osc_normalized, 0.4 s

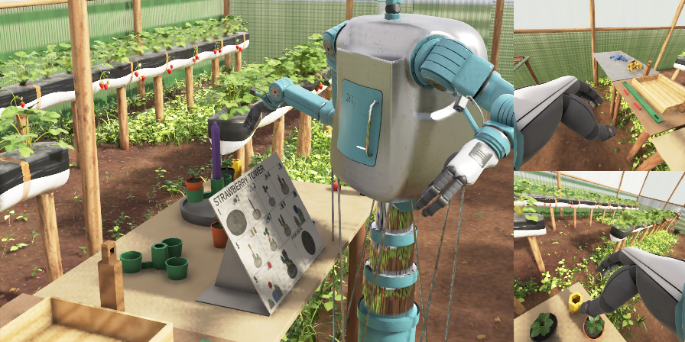R 138 -760 933, 46 -15 -87, -28 -96 2, 71, tips 15 3 124, 21 90 125, 4 90 125. L 280 522 1111, 49 -41 -76, -65 -76 0, 53, tips 15 -13 124, 21 -81 125, 4 -81 125. Base. Camera 967 1467 1520, -34 -89 -30, -93 36 0

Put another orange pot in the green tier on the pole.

[-0.283, 0.244, -0.355, -0.017, -0.139, -0.138, -0.50, 0.000, 0.000, 0.000, 0.000, 0.000, 0.000, 0.000, 0.000, 0.000, 0.000, 0.000, 0.000, 0.000, 0.000, 0.000, -0.11, 0.000, 0.000, 0.000, 0.000, 0.000, 0.000, 0.000, 0.000, 0.000, 0.000, 0.000, 0.000]
